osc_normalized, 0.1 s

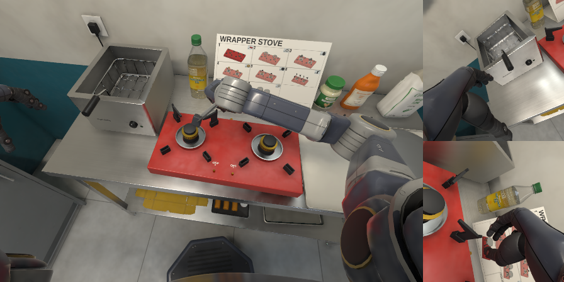R 558 -93 169, 24 -30 -92, 89 44 8, 18, tips 15 30 125, 24 63 126, 6 63 126, -10 40 65, -22 39 57. L 422 382 312, 0 0 -100, -98 20 0, 96, tips 15 12 123, 21 -106 124, 4 -106 125, -13 -107 122, -28 -104 102. Base. Head -7 57. Camera 103 -6 667, 53 -7 -84, -12 -99 0

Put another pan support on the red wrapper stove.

[-0.018, -0.169, -0.013, 0.032, 0.012, -0.170, 0.63, 0.000, 0.000, 0.000, 0.000, 0.000, 0.000, 0.000, 0.000, 0.000, 0.000, 0.000, 0.000, 0.002, 0.000, 0.008, 0.000, 0.000, 0.000, 0.000, 0.000, 0.000, -1.00, 0.000, 0.000, 0.000, 0.000, 0.000, 0.000, 0.000, 0.000, 0.000, 0.000, 0.000, 0.000, 0.000, 0.000, 0.000, 0.000, 0.000, 0.000, 0.000, 0.000]
